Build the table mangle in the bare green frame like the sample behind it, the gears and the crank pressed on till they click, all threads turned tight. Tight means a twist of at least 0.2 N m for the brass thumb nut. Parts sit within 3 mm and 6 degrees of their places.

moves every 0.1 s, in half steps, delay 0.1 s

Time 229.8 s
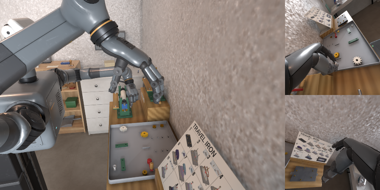C526 R496548347500600500598500479096t517487622i529606623m506607625r482607621e417546294 L482649517501600500455501589004t517468624i525440625m506455565r487458558e386605533

L454462592500532502500
L458470584500530502500
L465484570500526502500
L478510545500516502500
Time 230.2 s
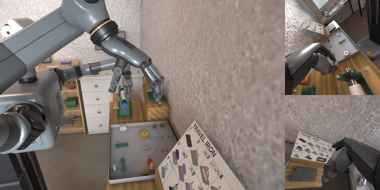C526 R496548347500600500598500479096t517487622i529606623m506607625r482607621e417546294 L472641536501600499477501597004t517468624i525440625m506455565r487458558e387601534

L489532522
L496538508502502500500
L498534502
L500522500e502502500
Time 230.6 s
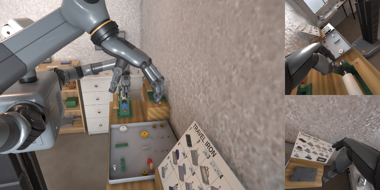C526 R496548347500600500598500479096t517487622i529606623m506607625r482607621e417546294 L469646543501600499485501599004t517468624i525440625m506455565r487458558e388602534

hold
hold
hold
hold
L498502500498500502500
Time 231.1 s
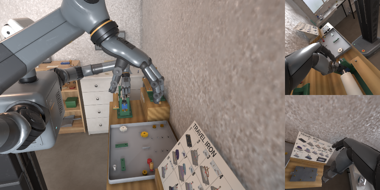C526 R496548347500600500598500479096t517487622i529606623m506607625r482607621e417546294 L469649543501600500485501599004t517468624i525440625m506455565r487458558e388603534

L498504500496500502500
L500506500496500502500
L502508500498500502500
L502510500
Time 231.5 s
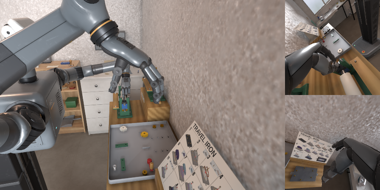C526 R496548347500600500598500479096t517487622i529606623m506607625r482607621e417546294 L469650543499600497485503599004t517468624i525440625m506455565r487458558e389603534

L500510500
L498510500
L498512500
L500510500
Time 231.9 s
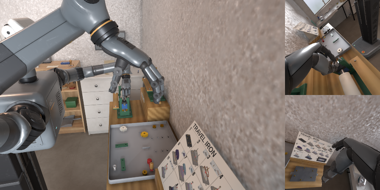C526 R496548347500600500598500479096t517487622i529606623m506607625r482607621e417546294 L469652543499600497485503599004t517468624i525440625m506455565r487458558e390604533

L500506500
hold
hold
hold
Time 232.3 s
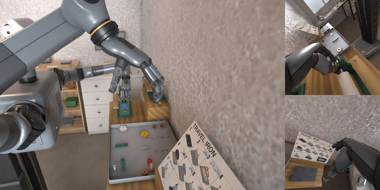C526 R496548347500600500598500479096t517487622i529606623m506607625r482607621e417546294 L469653543499600497485503599004t517468624i525440625m506455565r487458558e390605533

Lt501496499i499504499
Lt499500500i500501500
Lt500501500i500499500
Lt500502500i500498500
Lt501502500i500498500
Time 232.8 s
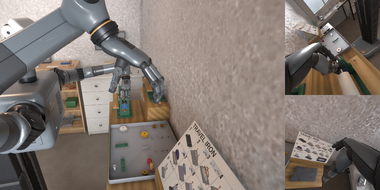C526 R496548347500600500598500479096t517487622i529606623m506607625r482607621e417546294 L469653543499600497485503599006t516469624i525439626m506455565r487458558e390605533

Lt500503500i500497500
Lt500505500i500495500m500501504r500501503
Li500496499m500501507r500501505
Lt500502499m500501507r500501505
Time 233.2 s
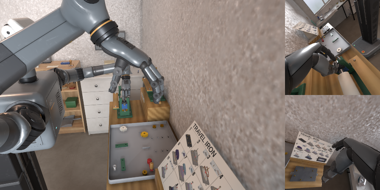C526 R496548347500600500598500479096t517487622i529606623m506607625r482607621e417546294 L469653543499600497485503599012t516473624i525435626m506456567r487458560e390605533

Lm500500506r500501505
Lr500501504
hold
Lm500500501
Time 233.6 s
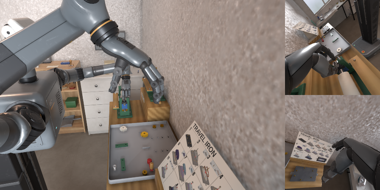C526 R496548347500600500598500479096t517487622i529606623m506607625r482607621e417546294 L469653543499600497485503599013t516474623i525433625m506456574r487460566e390605533

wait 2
L500484500
L500466500
L500448500
L502440496
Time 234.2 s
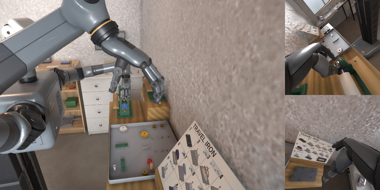C526 R496548347500600500598500479096t517487622i529606623m506607625r482607621e417546294 L469650543499600497485503599013t516474623i525433625m506456575r487460566e389604533

L509454478500496500500
L518478457498490500500
L527504433500486502500e490502500
L534520411500482500500
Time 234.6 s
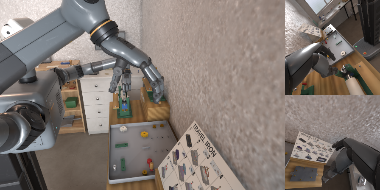C526 R496548347500600500598500479096t517487622i529606623m506607625r482607621e417546294 L471641538499600497482503598013t516474623i525433625m506456575r487460566e389601534

L537528400500478500500
L535530393500478500500
L531528391500478498500
L525530391500478498500
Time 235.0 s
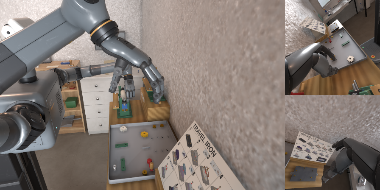C526 R496548347500600500598500479096t517487622i529606623m506607625r482607621e417546294 L478646518498600498467502595013t516474623i525433625m506456575r487460566e387604533

L519530393500478498500e496516496
L515530391500478498500e500516496
L509530390500478498500
L505530388500478500500
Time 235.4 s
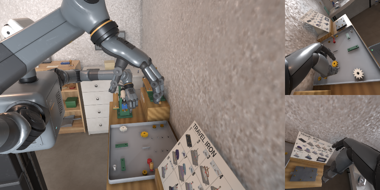C526 R496548347500600500598500479096t517487622i529606623m506607625r482607621e417546294 L483652495499600499453501588013t516474623i525433625m506456575r487460566e387608532

L499528388500478500500
L493528390500480498500
L485528389500480498500
L481526389500480498500
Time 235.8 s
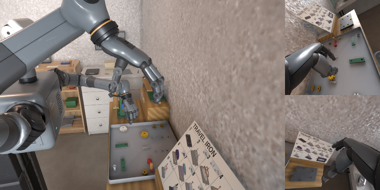C526 R496548347500600500598500479096t517487622i529606623m506607625r482607621e417546295 L483658471499600499439500579013t516474623i525433625m506456575r487460566e390614530

L477526391500480498500
L473526393500480500500
L471526395500480500500
L469526396500480500500
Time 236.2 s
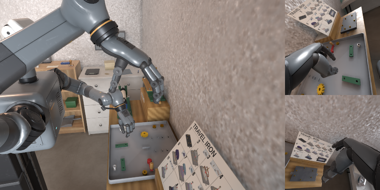C526 R496548347500600500598500479096t517487622i529606623m506607625r482607621e417546295 L478664447499600499428500569013t516474623i525433625m506456575r487460566e394627523

L465524396500482498500
L463524398500482498500
L466528406500484500500
L473532423500486500500
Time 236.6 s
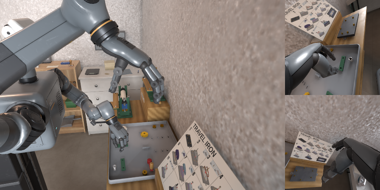C526 R496548347500600500598500479096t517487622i529606623m506607625r482607621e417546295 L471670425500600499419500558013t516474623i525433625m506456575r487460566e397641509

L484534453
L493532482500496500500
L498522498
hold
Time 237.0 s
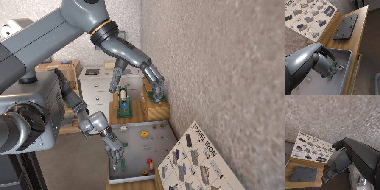C526 R496548347500600500598500479096t517487622i529606623m506607625r482607621e417546295 L467677414499600500415500553013t516474623i525433625m506456575r487460566e397648500

hold
L500500500
L500500500
hold
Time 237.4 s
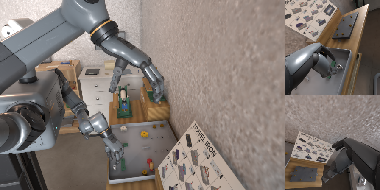C526 R496548347500600500598500479096t517487622i529606623m506607625r482607621e417546295 L467678414499600500415500552013t516474623i525433625m506456575r487460566e396648500

hold
L500510502
L500522502502500498500
L502532502
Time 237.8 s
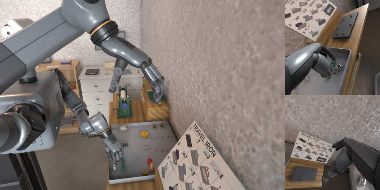C526 R496548347500600500598500479096t517487622i529606623m506607625r482607621e417546295 L467679414499600500415500552013t516474623i525433625m506456575r487460566e396648500

L502536500
L500534500
L498524500
L500512502
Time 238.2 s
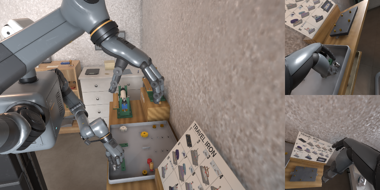C526 R496548347500600500598500479096t517487622i529606623m506607625r482607621e417546295 L467686414500600501415500552013t516474623i525433625m506456575r487460566e394649499

L500504500
L500500500
Lt500498500i500502500
Lt500496500i499504500
hold
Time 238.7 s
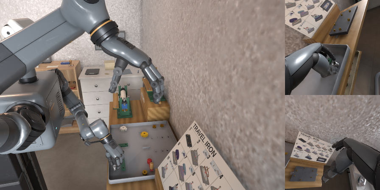C526 R496548347500600500598500479096t517487622i529606623m506607625r482607621e417546295 L467687414500600501415500552012t517473623i525434625m506456575r487460566e393649499

Lt500496500i499504500
Lt500497500i499504500
Lt500497500i499504500
Lt500501500i500501500
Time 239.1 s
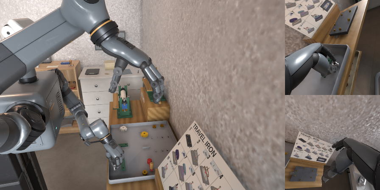C526 R496548347500600500598500479096t517487622i529606623m506607625r482607621e417546295 L467687414500600501415500552006t516470623i525438625m506456575r487460566e393649499

Lt501497499i500504498m500500499r500500499
Lt501494499i499506498m500500497r500500497
Li500505498
Lt501493499i500505499m500500497r500500497
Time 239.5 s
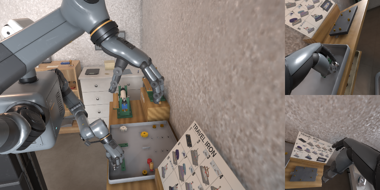C526 R496548347500600500598500479096t517487622i529606623m506607625r482607621e417546295 L467687414500600501415500552005t516469623i525440624m506456573r487460565e393649499

Lm500500497r500500497
Lm500500497r500500497
Lt501496499i500505499
Lt500499500i500502500m500500501r500500501
